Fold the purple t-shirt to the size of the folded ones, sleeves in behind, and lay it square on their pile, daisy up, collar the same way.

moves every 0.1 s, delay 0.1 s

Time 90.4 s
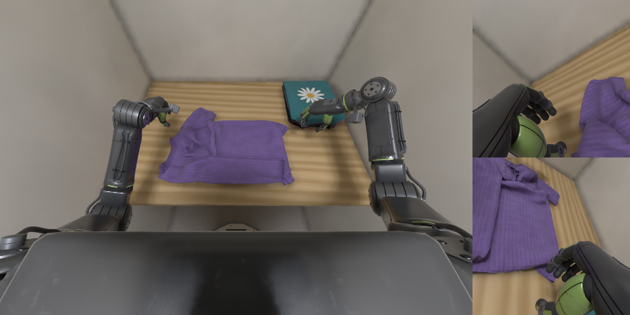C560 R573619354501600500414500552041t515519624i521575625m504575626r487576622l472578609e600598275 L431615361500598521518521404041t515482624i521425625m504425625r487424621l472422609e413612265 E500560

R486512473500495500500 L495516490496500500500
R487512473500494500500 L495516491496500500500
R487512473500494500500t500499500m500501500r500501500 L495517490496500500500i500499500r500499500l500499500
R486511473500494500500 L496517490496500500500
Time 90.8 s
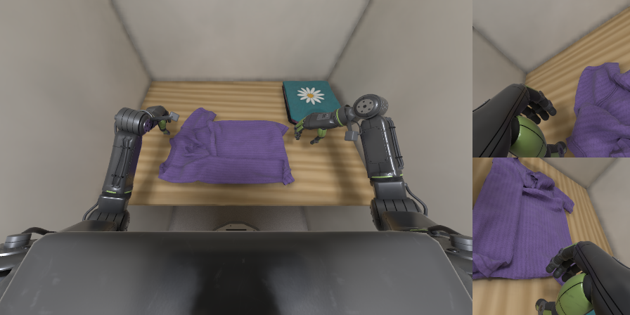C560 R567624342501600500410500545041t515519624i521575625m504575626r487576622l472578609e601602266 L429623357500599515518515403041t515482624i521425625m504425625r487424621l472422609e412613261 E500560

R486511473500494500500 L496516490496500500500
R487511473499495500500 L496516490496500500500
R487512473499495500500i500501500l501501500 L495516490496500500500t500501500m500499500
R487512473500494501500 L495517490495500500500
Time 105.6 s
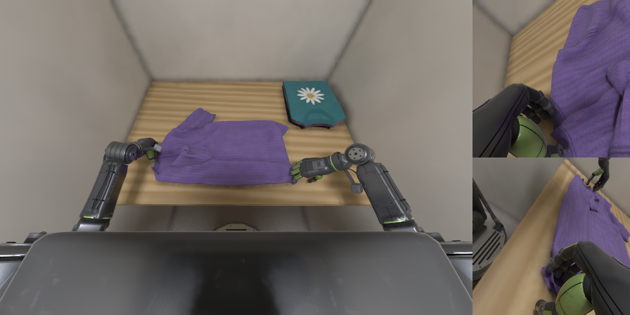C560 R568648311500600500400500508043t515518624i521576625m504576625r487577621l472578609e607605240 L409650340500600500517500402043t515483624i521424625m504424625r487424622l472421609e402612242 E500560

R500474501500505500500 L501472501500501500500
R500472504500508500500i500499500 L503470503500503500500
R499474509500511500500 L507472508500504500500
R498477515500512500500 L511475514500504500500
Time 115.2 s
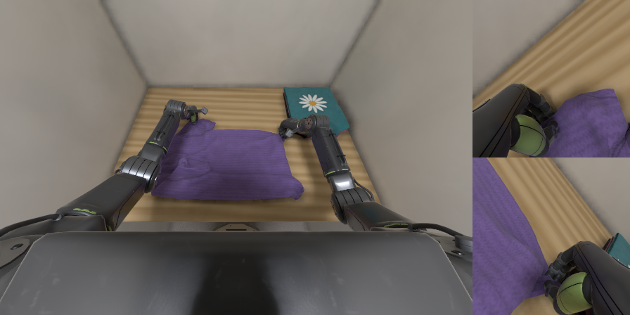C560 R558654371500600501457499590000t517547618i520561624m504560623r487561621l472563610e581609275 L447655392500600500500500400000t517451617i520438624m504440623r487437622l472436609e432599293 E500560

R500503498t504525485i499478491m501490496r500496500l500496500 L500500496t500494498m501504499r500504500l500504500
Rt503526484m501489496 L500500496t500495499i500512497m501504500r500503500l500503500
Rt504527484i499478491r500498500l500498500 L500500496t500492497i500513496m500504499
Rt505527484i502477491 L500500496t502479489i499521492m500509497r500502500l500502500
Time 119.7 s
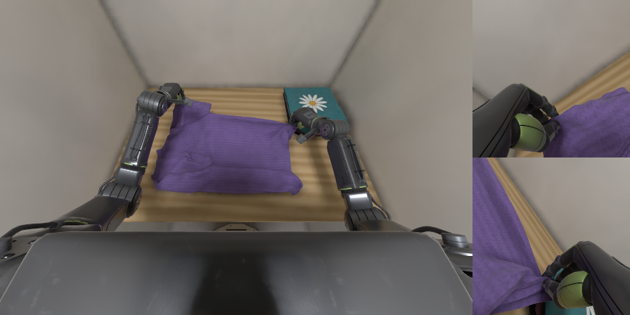C560 R565634372500592540458464583000t518549621i522560627m501552625r487548621l472550610e588613261 L440615386500592539501539408000t519451620i523438627m504448624r487450622l472448609e417608276 E500560

R500494491505500500500e499504489 L500487483505500500500
R500494491505500500500e498504489 L500488483504500500500
R500495490504500499500 L500489482504500500500
R500495490504500499500 L500490482504500500500
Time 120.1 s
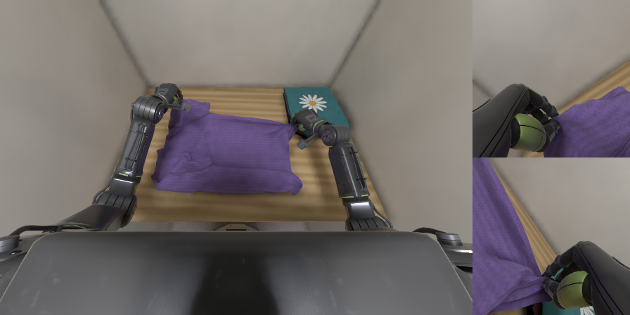C560 R565632369500589546457459580000t518549621i522560627m501552625r487548621l472550610e588614255 L440610379500589546501546411000t519451620i523438627m504448624r487450622l472448609e415610270 E500560

R500495490504500500500 L500491482504501500500
R500496490504500500500 L500492481504501500500i496531486
R500497490504500500500 L500493480504500500500
R500496490504500500500 L500493480504500500500
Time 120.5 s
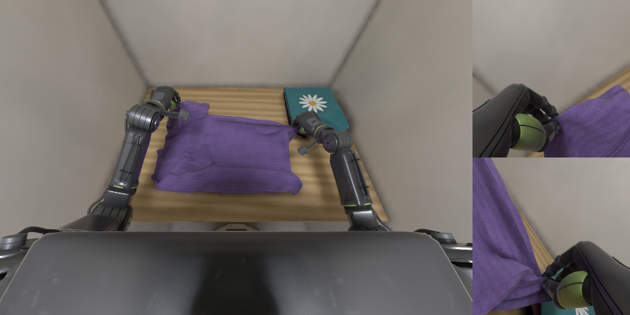C560 R565630365500586551457454578000t518549621i522560627m501552625r487548621l472550610e589615250 L440607371500586551500551414000t519451620i522438627m504448624r487450622l472448609e413613263 E500560

R500497490504500500500 L500493480504500500500m501509495r500501500
R500497490504500500500 L500494481503500500500
R500498491503500500500 L500496483503500500500
R500498492502500500500 L500497485503500500500
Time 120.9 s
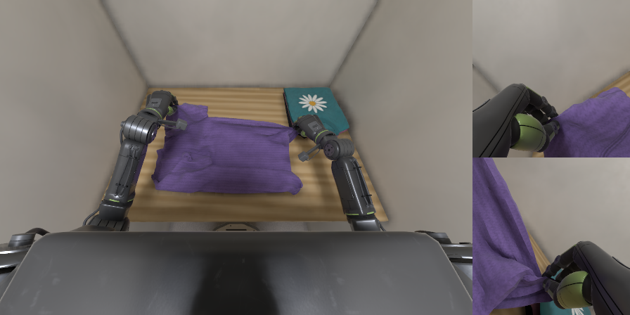C560 R565629361500583556458449575000t518549621i522560627m501552625r487548621l472550610e589616245 L440605363499583556500556417000t519451620i522438627m504448624r487451622l472448609e412615256 E500560

R500499494502500500500 L500497489
R500498496 L500497493501500500500
L500499496
hold
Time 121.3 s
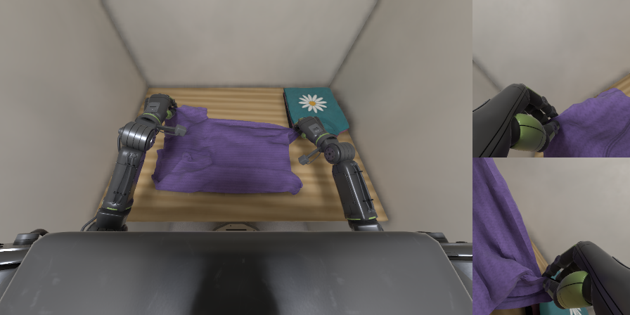C560 R565629360500582557458448574000t518549621i522560627m501552625r487548621l472550610e590616243 L440604360499582557500557418000t519451620i522438627m504448624r487451622l472448609e412615252 E500560

hold
L500498499
hold
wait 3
R500499498 L500499496
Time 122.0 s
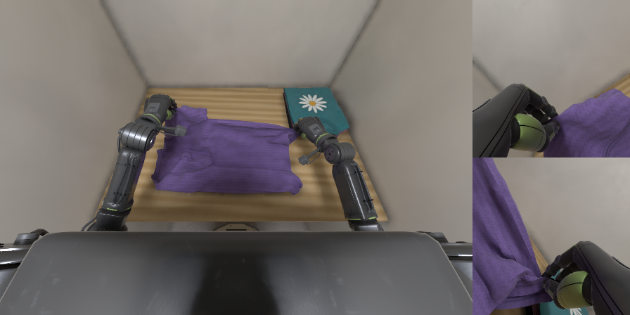C560 R565629360500582557458448574000t518549621i522560627m501552625r487548621l472550610e590616242 L440604360499582557500557418000t519451620i522438627m504448624r487451622l472448609e412615252 E500560

R500499496501500500500 L500500493
R500499494 L500501489501500500500
R500499493502500500500 L500502485
R500499492 L500503483
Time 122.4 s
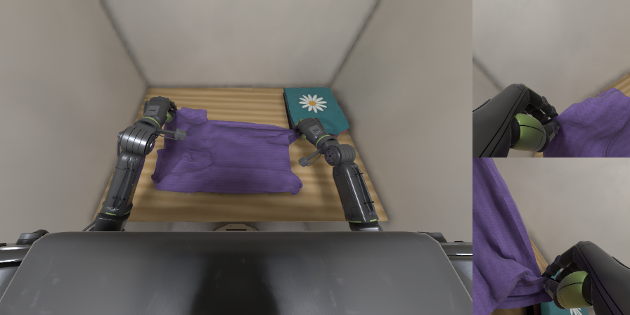C560 R565629358500581559458447573000t518549621i522560627m501552625r487548621l472550610e590616240 L440605356499581558500558419000t519451620i522438627m504448624r487451622l472448609e411616248 E500560

R499500491502500500500 L500504481501500500500
R499500492503500500500 L501504481
R499501491 L501505481501500500500
R499501491502500500500 L501506481
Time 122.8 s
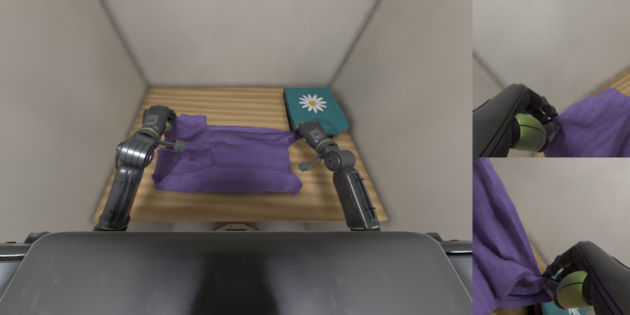C560 R564629355500579561458445572000t518549621i522560627m501552625r487548621l472550610e590616236 L440607348499581559500559419000t519451620i522438627m504448624r487451622l472448609e412617239 E500560

R499501491502500500500 L500507481501500500500
R500501491502500500500 L500507481
R500501491503500499500 L500508482501500500500
R499502491503500499500 L501508482
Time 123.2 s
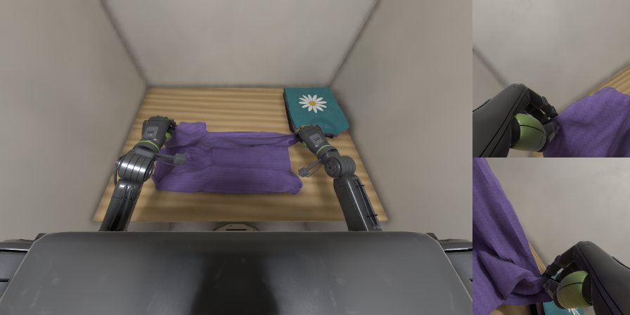C560 R564630352500577563458443570000t518549621i522560627m501552625r487548621l472550610e590616232 L441610341499580560500560420000t519451620i522438627m504448624r487451622l472448609e412617231 E500560

R499502491502500500500 L500509483501500500500
R499502491502500500500 L500510483
R500503491502500500500 L500511484501500500500
R500503492502500500500 L500511485
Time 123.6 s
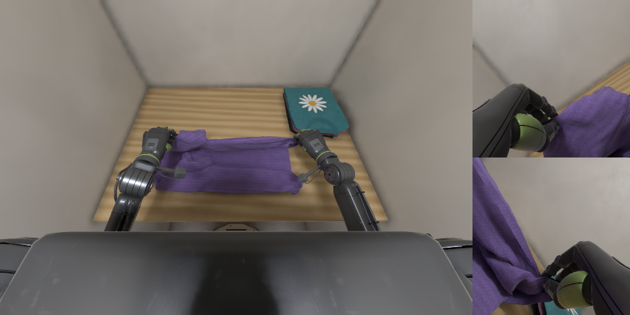C560 R564631348500575566457440568000t518549621i522560627m501552625r487548621l472550610e591615227 L441615333499579561500561421000t519451620i522438627m504448624r487451622l472448609e415616218 E500560

R499504492502500500500 L500512485
R499505492 L500513486499500499500
R499505492501500500500 L500514487
R499506493 L500515488499500500500e501494484
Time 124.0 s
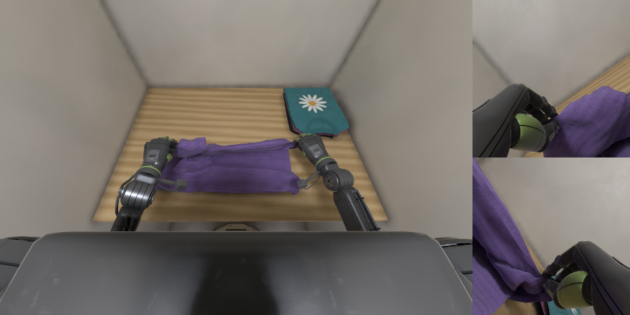C560 R564633344500573568457438566000t518549621i522560627m501552625r487548621l472550610e591614223 L441621327500579561501561421000t519451620i522438627m504448624r487451622l472448609e417614209 E500560

R500507493501500500500 L500515489499500500500e501494485
R500508494 L500515489499500500500e505495486
R500508494501500500500 L499516490498500500500e507496486
R500509494 L499516491e507497487
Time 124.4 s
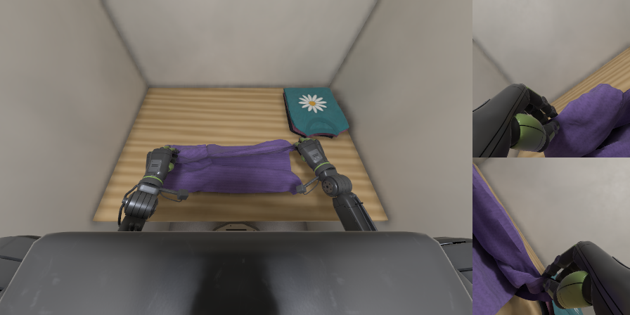C560 R564637342500572569458437565000t518549621i522560627m501552625r487548621l472550609e592613220 L441628322499581559501559419000t519451620i522438627m504448624r487451622l472448609e419612202 E500560

R499509494501500500500 L500516491
R499509494 L500517491499500500500
R500509494501500500500 L500516493
R500508496 L499515494499500500500
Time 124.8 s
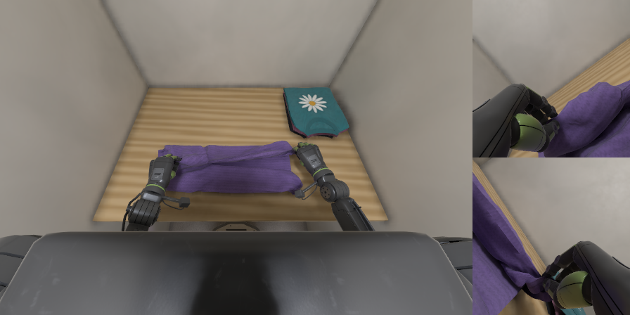C560 R564641339500571570458436565000t518549621i522560627m501552625r487548621l472550610e593611218 L441635319499581558500558419000t519451620i522438627m504448624r487451622l472448609e423610198 E500560

R499507497 L499514495
R499505497 L500511496
R500504498 L500507498
R500502500501500500500
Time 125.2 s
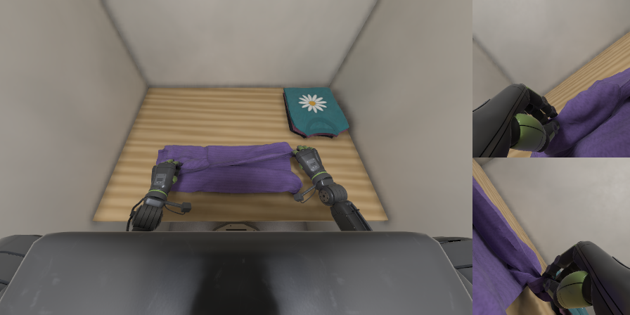C560 R564644338500571570458436564000t518549621i522560627m501552625r487548621l472550610e594611217 L441640317499582558500558418000t519451620i522438627m504448624r487451622l472448609e425610196 E500560

hold
L500500500
hold
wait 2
L499500502
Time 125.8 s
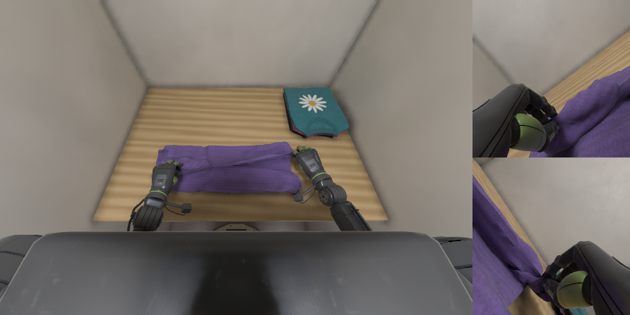C560 R564644338500570571458436564000t518549621i522560627m501552625r487548621l472550610e594611218 L441640317499582558500558418000t519451620i522438627m504448624r487451622l472448609e425610196 E500560

R499500501
hold
R500500501
hold
hold
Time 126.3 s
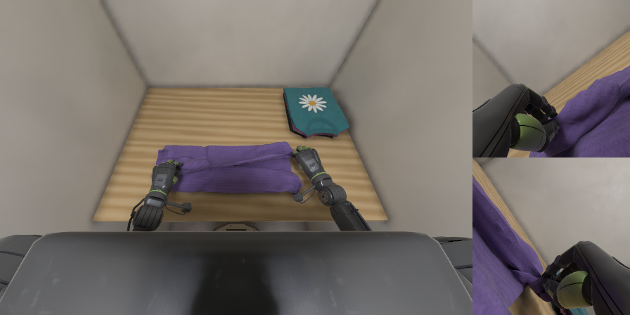C560 R564644338500570571458436564000t518549621i522560627m501552625r487548621l472550609e594611218 L441640317499582558500558418000t519451620i522438627m504448624r487451622l472448609e425610196 E500560

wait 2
R500498502 L500498503
R499497503499500500500 L500495505
R499495505 L500491507
R500493507499500500500 L500489509
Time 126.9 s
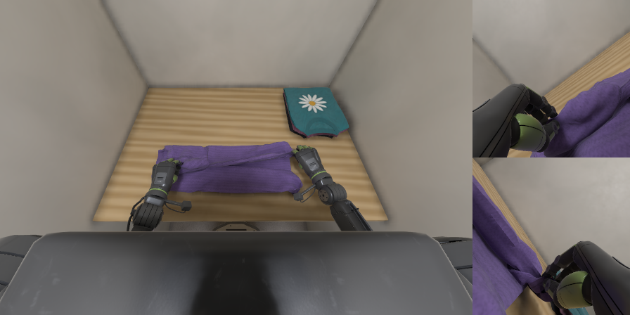C560 R563643339500571570458436564000t518549621i522560627m501552625r487548621l472550609e594611219 L441638319499582558500558418000t519451620i522438627m504448624r487451622l472448609e424611198 E500560

R500492508 L500487512
R500492509499500500500 L499485513
R500493509 L499485514
R499492510499500500500 L499486514
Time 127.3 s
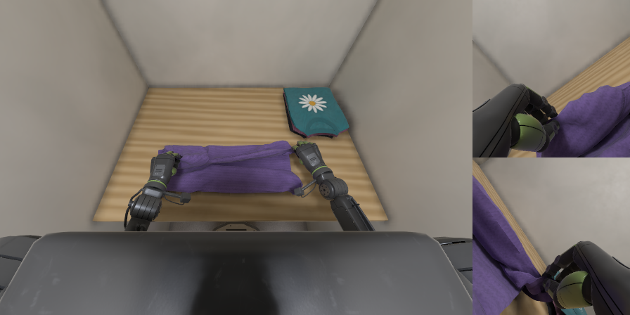C560 R563640343500572569458437565000t518549621i522560627m501552625r487548621l472550610e593613222 L441632324499582558500558418000t519451620i522438627m504448624r487451622l472448609e420613204 E500560

R499492510498500500500 L500486514
R500492510e493506509 L500486515
R500493510499500500500e493505509 L500486516
R499494510499500500500e495504510 L499487516
